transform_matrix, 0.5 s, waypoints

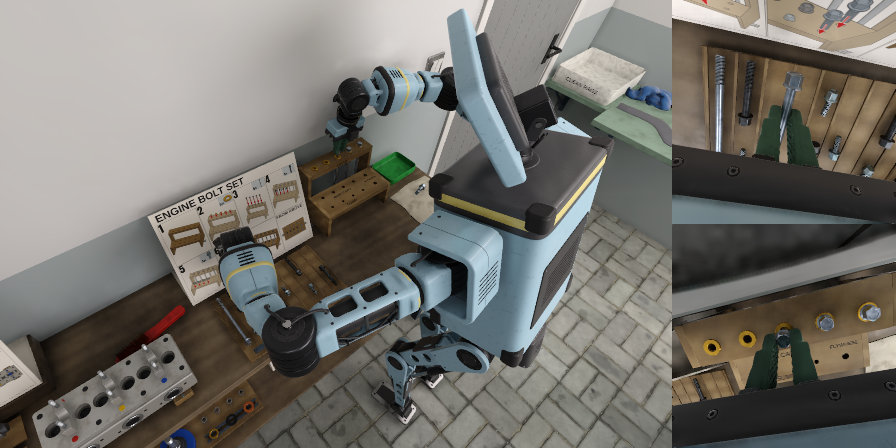R 551 11 224, 18 -1 -98, -12 -99 -1, 15. L 436 479 59, 4 -3 -100, -14 -99 2, 9. Base. Camera -87 753 1002, 42 -50 -76, -71 -70 7
right matrix: 0.977 -0.117 0.177 0.551 -0.117 -0.993 -0.015 0.011 0.177 -0.006 -0.984 0.224; gripper: 0.015
left matrix: 0.989 -0.139 0.040 0.436 -0.138 -0.990 -0.026 0.479 0.043 0.021 -0.999 0.059; gripper: 0.009
base: 0.000 0.000 0.000

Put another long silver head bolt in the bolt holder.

right matrix: 0.976 -0.116 0.183 0.550 -0.115 -0.993 -0.017 0.011 0.183 -0.005 -0.983 0.203; gripper: 0.025
left matrix: 0.796 -0.522 0.307 0.447 -0.446 -0.848 -0.284 0.373 0.409 0.090 -0.908 0.132; gripper: 0.000
